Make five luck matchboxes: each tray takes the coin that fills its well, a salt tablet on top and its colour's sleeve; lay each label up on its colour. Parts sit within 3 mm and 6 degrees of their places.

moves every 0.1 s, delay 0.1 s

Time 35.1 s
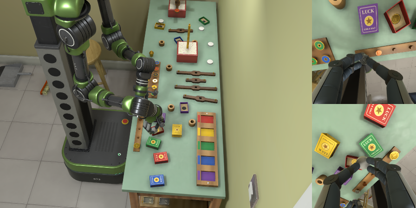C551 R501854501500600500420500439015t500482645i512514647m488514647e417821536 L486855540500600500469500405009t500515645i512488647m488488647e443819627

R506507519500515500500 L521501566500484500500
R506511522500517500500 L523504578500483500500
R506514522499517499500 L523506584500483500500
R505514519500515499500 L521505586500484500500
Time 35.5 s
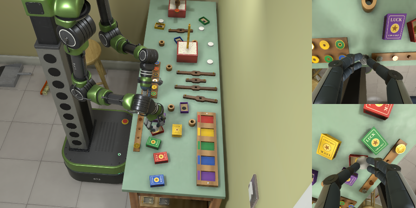C551 R503857506500600500412500452015t500482645i512514647m488514647e413820537 L493856560500600499485499401009t500515645i512488647m488488647e436821639

R504512514500511499500 L520504586501485500500
R503507508500507500500 L519502586501486500500
R501504504 L518501587501487499500
R500501502 L517500587501488499500
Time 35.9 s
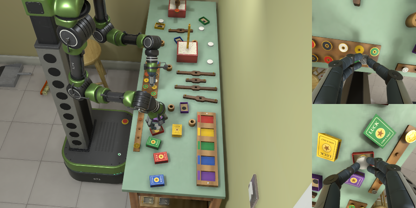C551 R505861510500600500407500463015t500482645i512514647m488514647e410820537 L500857586500600499501499400009t500515645i512488647m488488647e425821645

L516500588501488499500
L516500588501489500500
L516500588501490500500
L517500588501491500500
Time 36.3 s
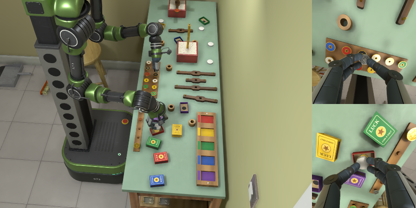C551 R505861511500600500407500464015t500482645i512514647m488514647e410820537 L506857617500600499515499401009t500515645i512488647m488488647e419820643

L517500587501492500500
L519500587502492500500
L520500587502493500500
L523499587502493500500
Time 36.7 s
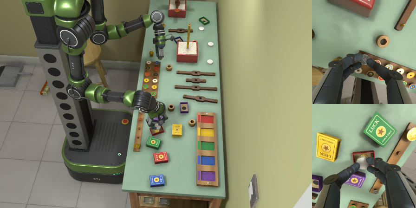C551 R505861511500600500407500464015t500482645i512514647m488514647e410820537 L512857643500600499524499403009t500515645i512488647m488488647e426821640

L525499586501493500500
L531499584501492500500
L538500580501492500500
L548503569501492500500
